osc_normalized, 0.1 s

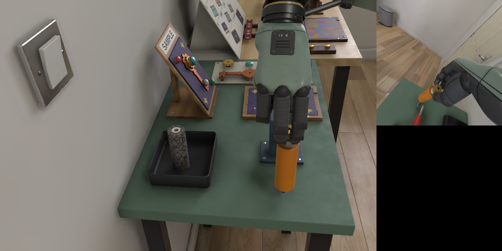R 604 55 168, 0 0 -100, 15 99 0, 19, tips 19 37 149, 31 75 150, 8 75 150, -13 49 79. Base. Camera 688 538 530, 13 -80 -58, -99 -9 -10

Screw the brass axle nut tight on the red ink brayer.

[0.000, 0.000, 0.000, 0.000, 0.000, -0.258, 0.97, 0.002, 0.018, -0.005, 0.000, -0.010, -0.003, 0.001, -0.012, -0.004, 0.000, 0.000, 0.000, 0.000, 0.000, 0.000]
